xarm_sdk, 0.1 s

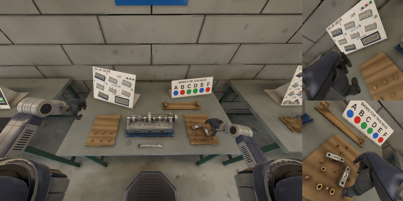R 433 -414 63, 0 0 -100, 100 4 0, 55, tips 14 -1 124, 15 94 126, 6 44 74, -10 41 65, -21 39 59. L 447 402 243, 0 0 -100, -100 -1 0, 20, tips 17 -22 106, 17 -72 108, 6 -43 74, -10 -40 66, -22 -39 60. Base. Head 0 49. Camera 110 0 742, 66 0 -75, 0 -100 0
right.set_servo_cartesian([432.8, -414.0, 63.2, -180.0, 0.0, 92.4])
right.set_gripper_position(486)
right.move_thumb(14.5, -0.9, 124.4)
right.move_index(14.7, 94.2, 125.5)
right.move_middle(6.4, 43.8, 73.7)
right.move_ring(-9.5, 40.6, 65.4)
right.move_little(-21.4, 38.7, 59.5)
left.set_servo_cartesian([447.0, 402.4, 242.6, -179.8, 0.0, -89.3])
left.set_gripper_position(179)
left.move_thumb(17.2, -22.3, 106.1)
left.move_index(16.8, -71.8, 108.0)
left.move_middle(5.9, -43.2, 73.7)
left.move_ring(-9.8, -40.2, 66.1)
left.move_little(-21.7, -39.3, 59.5)
base.move(0.0, 0.0, 0.0)
head.move(0.1, 48.8)

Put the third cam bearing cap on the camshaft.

right.set_servo_cartesian([433.6, -413.1, 63.6, -180.0, 0.0, 92.3])
right.set_gripper_position(487)
right.move_thumb(14.5, -1.2, 124.3)
right.move_index(14.7, 94.4, 125.5)
right.move_middle(6.4, 43.8, 73.6)
right.move_ring(-9.6, 40.7, 65.0)
right.move_little(-21.2, 38.8, 58.7)
left.set_servo_cartesian([446.9, 402.2, 242.7, -179.8, -0.1, -89.3])
left.set_gripper_position(184)
left.move_index(16.8, -72.4, 108.0)
left.move_middle(5.7, -43.2, 73.5)
left.move_ring(-9.8, -40.0, 65.8)
left.move_little(-21.5, -39.4, 59.5)
base.move(0.1, 0.0, 0.0)
